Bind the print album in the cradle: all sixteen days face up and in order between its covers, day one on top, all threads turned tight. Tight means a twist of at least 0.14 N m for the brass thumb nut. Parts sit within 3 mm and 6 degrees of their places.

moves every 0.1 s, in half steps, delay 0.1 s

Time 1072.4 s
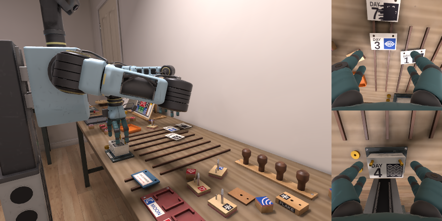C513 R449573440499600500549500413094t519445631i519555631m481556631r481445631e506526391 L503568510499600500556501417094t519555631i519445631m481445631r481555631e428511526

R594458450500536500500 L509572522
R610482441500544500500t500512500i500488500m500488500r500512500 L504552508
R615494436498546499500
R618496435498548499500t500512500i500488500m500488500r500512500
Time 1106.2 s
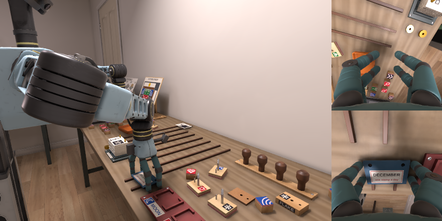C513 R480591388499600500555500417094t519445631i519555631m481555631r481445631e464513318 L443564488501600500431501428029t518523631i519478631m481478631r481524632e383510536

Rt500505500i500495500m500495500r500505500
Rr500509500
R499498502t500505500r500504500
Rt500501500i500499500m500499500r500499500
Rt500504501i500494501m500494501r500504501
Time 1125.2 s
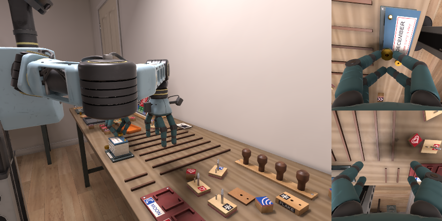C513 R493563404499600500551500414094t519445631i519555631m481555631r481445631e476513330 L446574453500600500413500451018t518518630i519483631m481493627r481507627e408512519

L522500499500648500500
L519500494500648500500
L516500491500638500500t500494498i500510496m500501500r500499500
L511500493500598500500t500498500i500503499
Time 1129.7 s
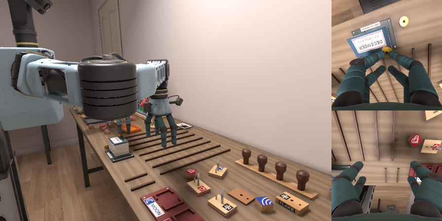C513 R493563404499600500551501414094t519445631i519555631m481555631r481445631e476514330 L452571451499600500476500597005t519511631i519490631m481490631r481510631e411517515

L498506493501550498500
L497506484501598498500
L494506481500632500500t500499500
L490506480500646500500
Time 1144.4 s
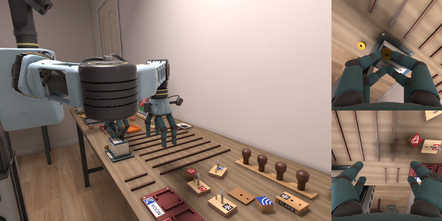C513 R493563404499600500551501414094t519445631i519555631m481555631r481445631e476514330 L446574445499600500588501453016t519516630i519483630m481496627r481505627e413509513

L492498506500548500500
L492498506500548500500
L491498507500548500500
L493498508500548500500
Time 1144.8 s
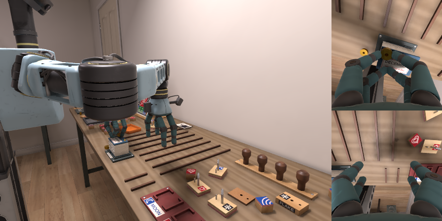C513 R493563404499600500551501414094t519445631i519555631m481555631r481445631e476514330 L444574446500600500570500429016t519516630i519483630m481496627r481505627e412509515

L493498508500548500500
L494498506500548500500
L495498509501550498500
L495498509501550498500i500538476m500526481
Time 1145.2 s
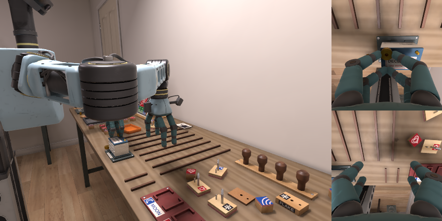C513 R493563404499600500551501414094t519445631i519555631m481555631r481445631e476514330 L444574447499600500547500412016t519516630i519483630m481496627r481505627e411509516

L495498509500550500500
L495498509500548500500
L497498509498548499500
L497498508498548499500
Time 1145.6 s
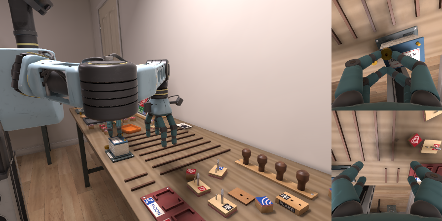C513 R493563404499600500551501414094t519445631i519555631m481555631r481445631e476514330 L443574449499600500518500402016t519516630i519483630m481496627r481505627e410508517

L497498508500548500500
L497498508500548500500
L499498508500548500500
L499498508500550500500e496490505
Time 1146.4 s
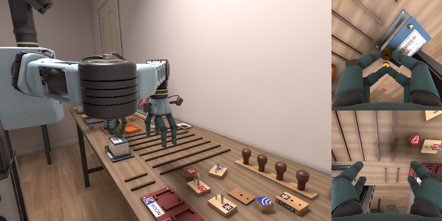C513 R493563404499600500551500414094t519445631i519555631m481555631r481445631e476513330 L443574451500600500461500408016t519516630i519483630m481496627r481505627e409507518

L499498504500520500500
L499498502500518500500
L497500501500498500500
hold
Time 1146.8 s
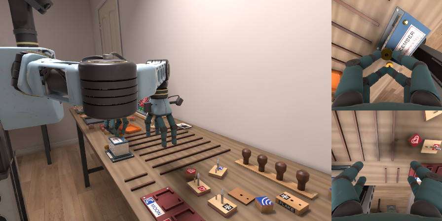C513 R493563404499600500551501414094t519445631i519555631m481555631r481445631e476513330 L444574452499600500448500415016t519516630i519483630m481496627r481505627e409507518

L496498499
hold
hold
L497498501500506500500
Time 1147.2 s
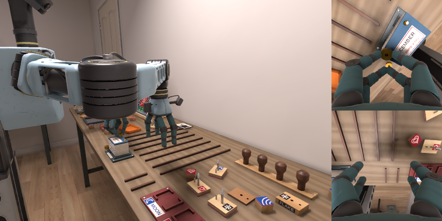C513 R493563404499600500551501414094t519445631i519555631m481555631r481445631e476513330 L444574452499600500451500413016t519516630i519483630m481496627r481505627e409507518

L497498501500510500500
L499498502500510500500
hold
L497498501
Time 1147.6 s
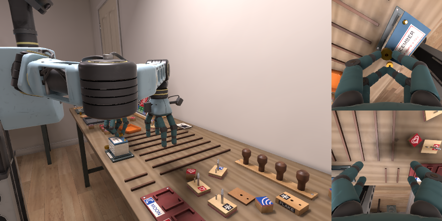C513 R493563404499600500551501414094t519445631i519555631m481555631r481445631e475513330 L444574452499600501448500415016t519516630i519483630m481496627r481505627e409507518

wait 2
L497500501t499488495i501521490m500514492r500485492
Lt499500500i500499500m500501500r500501500
Lt500502500i500498500m500498500r500502500
Lt500504500i500496500m500496500r500504500
Lt500505500i500495500m500489501r500509501
Lt500507500i500495500m500487502r500511502
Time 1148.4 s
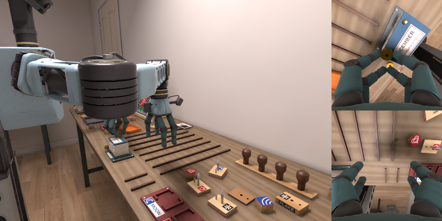C513 R493563404499600500551501414094t519445631i519555631m481555631r481445631e476513330 L444575452499600501447500415023t519520630i519480631m481493628r481509628e409507518

Lt500503501i500497501m500488503r500511503
Li500499500m500491502r500508502
Lr500505502
Lt499499501r500503501
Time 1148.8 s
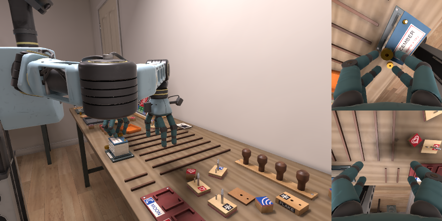C513 R493563404499600500551501414094t519445631i519555631m481555631r481445631e476513330 L444574452499600500447500415031t519524631i519477631m481480630r481520630e409507518

hold
Lr500502500
L497500501
Lr500501500
L497488501m500499500
L497466501
L485448505
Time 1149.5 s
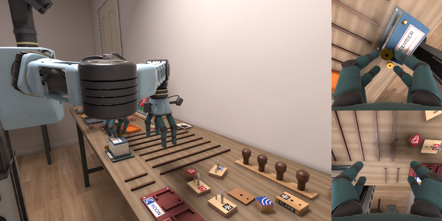C513 R493563404499600500551501414094t519445631i519555631m481555631r481445631e476513330 L444574452499600500447500415030t518523632i519477631m481478631r481523631e409507518

L466442513500498500500
L441462524500496500500
L421500532500492500500
L416540534500492500500
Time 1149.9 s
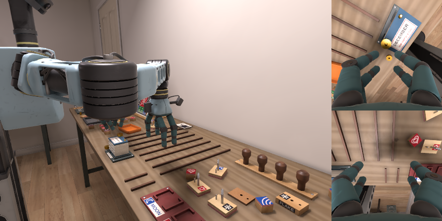C513 R494563404499600500551501414094t519445631i519555631m481555631r481445631e475513330 L439565454500600500448500415030t518523632i519477631m481477631r481523631e405503522

L428572530500492500500
L448580520
L471572511
L486550504
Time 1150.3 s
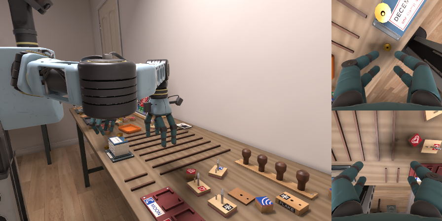C513 R493563404499600500551501414094t519445631i519555631m481555631r481445631e475513330 L427575459500600500452500412030t518523632i519477631m481477631r481523631e398507528

hold
hold
hold
hold
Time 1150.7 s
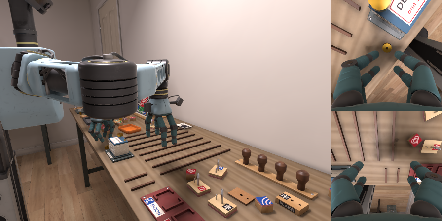C513 R493563404499600500551501414094t519445631i519555631m481555631r481445631e475513330 L426582459500600500452500412030t518523632i519477631m481477631r481523631e397510528

L496522499
L496542499
L496556499
L497552501
L496534501
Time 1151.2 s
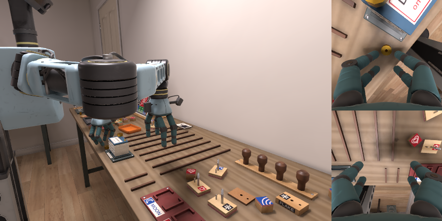C513 R493563404499600500551500414094t519445631i519555631m481555631r481445631e476513330 L426587459499600500452500412030t518523632i519477631m481477631r481523631e398513527

hold
hold
L497502501
hold
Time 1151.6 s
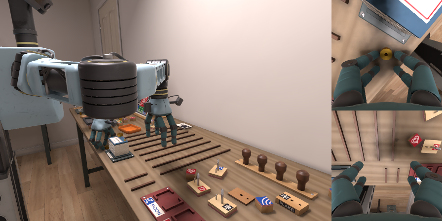C513 R493563404499600500551501414094t519445631i519555631m481555631r481445631e476513330 L425591459500600500452500412029t518522631i519477631m481477631r481523631e398516527

Lt500495500i500504500m500504500r500495500
hold
Lt500494500
Li500504500m500504500r500495500
Li500504500m500504500
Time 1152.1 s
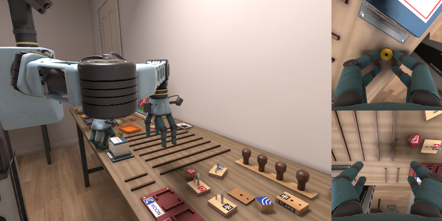C513 R493563404499600500551501414094t519445631i519555631m481555631r481445631e476513330 L425591459500600500452500412023t518519631i519480631m481480631r481519631e398516527

Lt500498499i500501500m500501500r500499500
Lt500494498i500505498m500504498r500495498
Lt500491497i500510496m500509497r500491496
Lt500491497i500512496m500510496r500489496
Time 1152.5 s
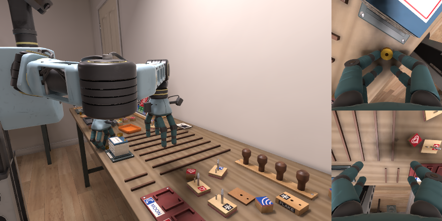C513 R493563404499600500551501414094t519445631i519555631m481555631r481445631e476513330 L425591459500600500452500413020t518518631i519481631m481483630r481516631e398516527

Lt500491497i500513496m500509497
Lr500495498
hold
hold
L497476501
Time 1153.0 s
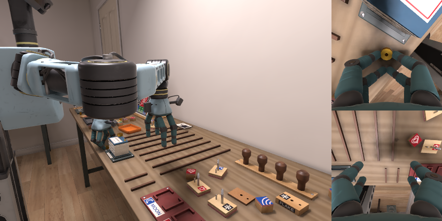C513 R493563404499600500551501414094t519445631i519555631m481555631r481445631e476513330 L425591459500600500452500412018t518517631i519482631m481493627r481506627e398516527

L497446501
L500410500500498500500e495452509
L501392498500492500500e497442508
Re501498503 L512400491500460500500e506448496
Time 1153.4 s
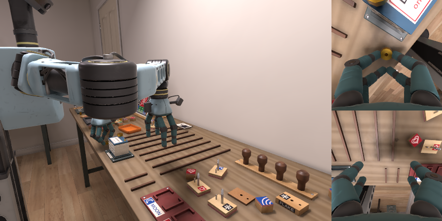C513 R493563404499600500551500414094t519445631i519555631m481555631r481445631e476513330 L426584459500600500452500412018t518516631i519482631m481493627r481506627e397512528

L525424483499424502500e517466489
L537456479499394502500e529484478
L542478477500382500500e531494477
L544492477500378500500e532500475
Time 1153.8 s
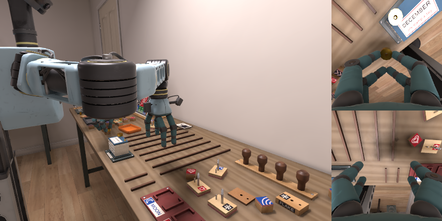C513 R493563404499600500551500414094t519445631i519555631m481555631r481445631e476513330 L429570457499600500487500401018t518516631i519482631m481493627r481506627e399505527

L542498477500378500500e533504471
L540498476500376500500e530504474
L540500476501376498500e531504471
Re501504503 L540500476501376498500e526504473
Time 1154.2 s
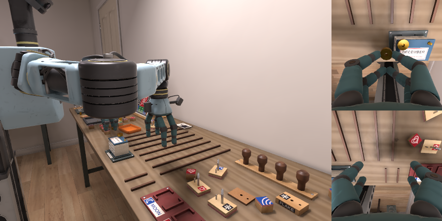C513 R494563404499600500551500414094t519445631i519555631m481555631r481445631e475513330 L437569453499600500557500418018t518516631i519482631m481493627r481506627e405505522

L542500477501378498500e526500473
L542500477501378498500
L542498477501378498500
L540498476500376500500
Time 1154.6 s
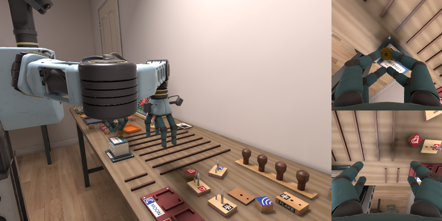C513 R493564404499600500551500414094t519445631i519555631m481555631r481445631e476514330 L445569449500600500597500478018t518516631i519482631m481493627r481506627e410505516

L540498478498376499500
L540498478499376497500t500492498i500514495
L541500478501378498500
L542500477501378498500
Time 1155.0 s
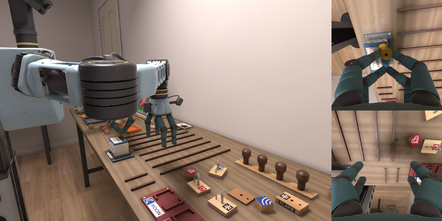C513 R493563404499600500551500414094t519445631i519555631m481555631r481445631e476514330 L453569445500600500587500550018t518516631i519482631m481493627r481506627e415506511

L542500477500378500500
L540498476501378498500
L538500477501382498500
L532504481501402498500
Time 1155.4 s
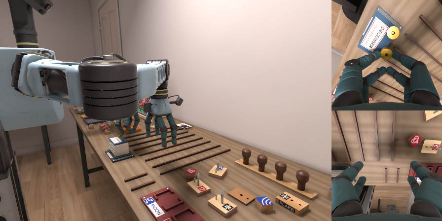C513 R493563404499600500551500414094t519445631i519555631m481555631r481445631e476514330 L461569441500600500531500595018t518516631i519482631m481493627r481506627e419506504

L522508486499428497500
L511508493499458497500
L503504499
hold
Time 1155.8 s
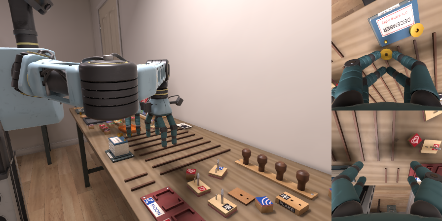C513 R494563404499600500551500414094t519445631i519555631m481555631r481445631e476514330 L465570438500600500483500598018t518516631i519482631m481493627r481506627e421507500

hold
hold
hold
L494500500
L490500499
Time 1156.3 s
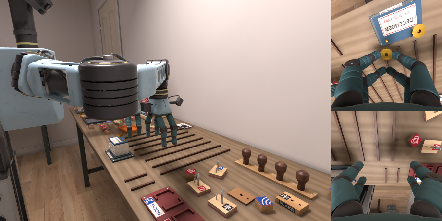C513 R493563404499600500551501414094t519445631i519555631m481555631r481445631e476514330 L466570438501600500480500598018t518516631i519482631m481493627r481506627e421507500

L485502499
L485502499i500513495m500501500r500499500
L485502499
L485502499
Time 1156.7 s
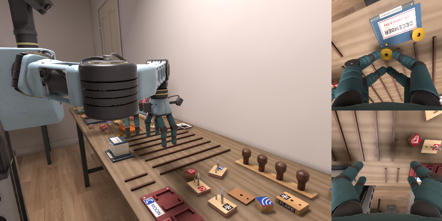C513 R493563404499600500551501414094t519445631i519555631m481555631r481445631e476514330 L464571438501600500480500598018t518516631i519482631m481492627r481507627e421507501

L485502499
L485502499
L485504499t500493498i500512496m500501500
L487506500m500500499
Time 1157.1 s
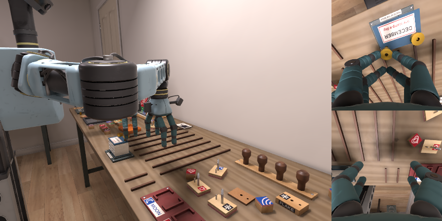C513 R493563404499600500551501414094t519445631i519555631m481555631r481445631e476514330 L462572437501600500480500598018t518516631i519482631m481492628r481507628e421507501

L490508499m500499500r500499500
L494510500i500511496r500501500
L496510501r500501500
L497510501
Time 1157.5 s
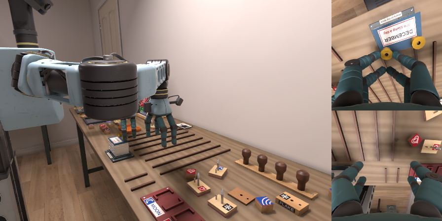C513 R493563404499600500551501414094t519445631i519555631m481555631r481445631e476514330 L461573437501600500480500598018t518517631i519482631m481491627r481507628e420508502

Lm500501500r500499500
L497498501i500512496
L497498501t500492497m500502499r500498499
Li500513495
hold
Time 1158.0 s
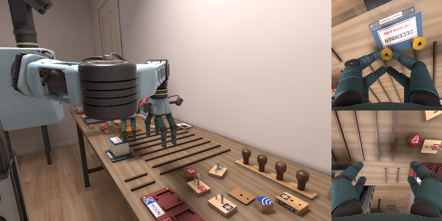C513 R493563404499600500551501414094t519445631i519555631m481555631r481445631e476514330 L461574437501600500480500598018t518516631i519482631m481492627r481507628e421508501

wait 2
L498500493500550500500
L497500484500598500500r500498499
L493500478500636500500m500502500
L488500479500644500500i500514495
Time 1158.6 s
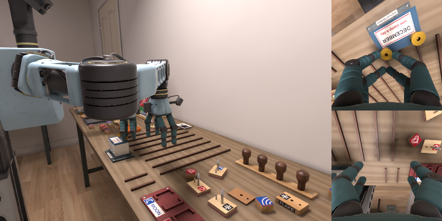C513 R493563404499600500551501414094t519445631i519555631m481555631r481445631e476514330 L461574436500600500504500600018t518516631i519482631m481492627r481506627e421509501

L483500481500648500500
L480500485500648500500
L476498490500648500500
L475500493500648500500
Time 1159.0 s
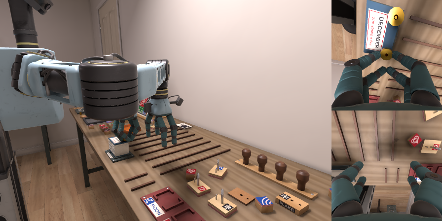C513 R494563404499600500551501414094t519445631i519555631m481555631r481445631e476514330 L459574432500600500580500561018t518516631i519482630m481492628r481506627e422509499

L475500500500648500500
L473500503500648500500
L475500510500648500500
L478500516500648500500
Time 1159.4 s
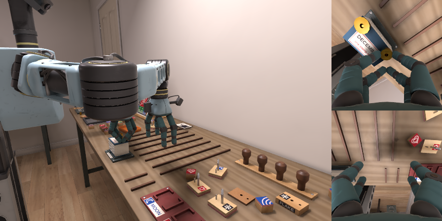C513 R493563404499600500551501414094t519445631i519555631m481555631r481445631e476514330 L455574431500600500597500476018t518516631i519482630m481492628r481506627e421508500

L483500519500646500500
L486500523500646500500
L490500524499648502500
L496500524499648502500
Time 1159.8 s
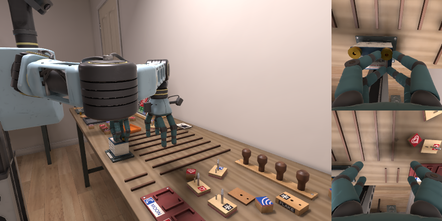C513 R493563404499600500551501414094t519445631i519555631m481555631r481445631e476514330 L452574434500600500543500410018t518517631i519483630m481492628r481506627e420508503

L500500523500648500500
L507500523500648500500
L510500520500648500500
L515500518500648500500
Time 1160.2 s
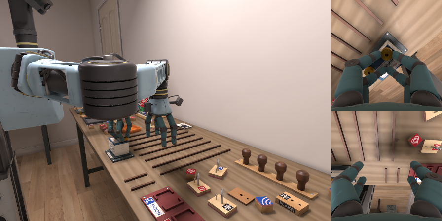C513 R493563404499600500551501414094t519445631i519555631m481555631r481445631e476514330 L452574438500600500457500410018t518517631i519483630m481492628r481506627e418507506

L519500513500648500500
L520500509500648500500
L522500503500648500500
L522500499500648500500
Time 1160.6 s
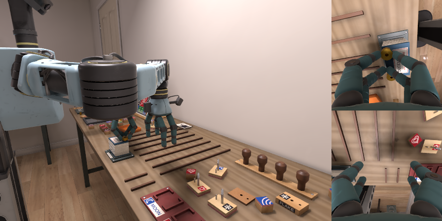C513 R493563404499600500551500414094t519445631i519555631m481555631r481445631e476514330 L455574441500600501403500476018t518517631i519483630m481492628r481506627e418507506

L522500493500646500500
L517500489500638500500t500493498i500510496m500501499
L510500491500598500500t500498500i500503499m500501500r500499500
L504500495501552498500t500501500i500499500m500499500r500501500
